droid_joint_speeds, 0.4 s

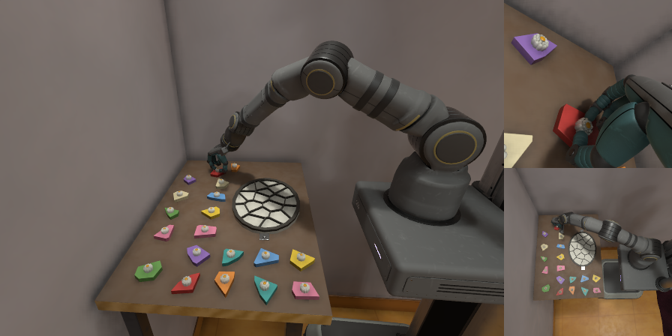R joints 8 57 -28 79 57 17 -36, 585 -265 859, 0 0 -100, 85 -53 0, 7, tips 14 24 91, 15 52 92, 5 37 62. Torso joints 578. Base. Camera 383 513 1289, 9 -88 -47, -99 -10 -1

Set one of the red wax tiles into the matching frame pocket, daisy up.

[-0.03, -0.11, -0.03, 0.08, -0.04, 0.04, -0.01, 0.96, 0.000, 0.004, -0.002, -0.001, -0.004, -0.001, -0.001, 0.000, -0.007, 0.000, 0.000, 0.000, 0.000]
